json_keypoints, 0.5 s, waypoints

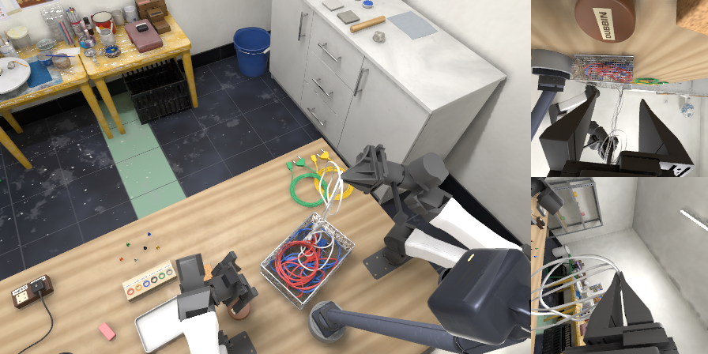R 192 -111 388, 50 82 30, -16 -25 95, 5. L 179 156 106, 8 -85 -52, 99 4 9, 70. Camera -99 274 1039, 48 -30 -83, -50 -87 2
{"right": {"points": [133.0, -208.5, 352.4, 194.4, -107.5, 376.6, 190.4, -113.7, 400.1]}, "left": {"points": [168.9, 257.9, 169.1, 223.8, 158.0, 110.4, 133.9, 154.4, 102.1]}}

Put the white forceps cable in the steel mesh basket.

{"right": {"points": [132.0, -187.4, 281.5, 156.6, -72.9, 253.1, 158.0, -69.9, 275.5]}, "left": {"points": [168.9, 257.9, 169.2, 223.8, 157.9, 110.6, 133.9, 154.4, 102.1]}}
